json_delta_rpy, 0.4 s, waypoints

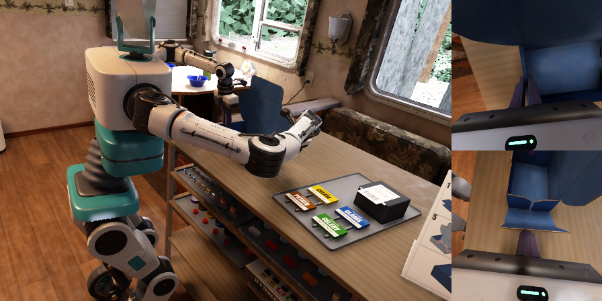R 517 -188 67, 5 56 -83, 100 -1 5, 0. L 500 142 57, 17 0 -99, 7 -100 1, 9. Base. Camera -179 -1020 628, 45 77 -45, 88 -46 11

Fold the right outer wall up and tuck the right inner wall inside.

{"right": {"position": {"x": -6.1, "y": 51.5, "z": 34.0}, "rotation": {"roll": -15.0, "pitch": -5.1, "yaw": -3.4}, "grip": 0.23}, "left": {"position": {"x": -0.2, "y": 0.3, "z": -0.4}, "rotation": {"roll": 0.2, "pitch": -0.2, "yaw": 0.2}, "grip": 0.05}}
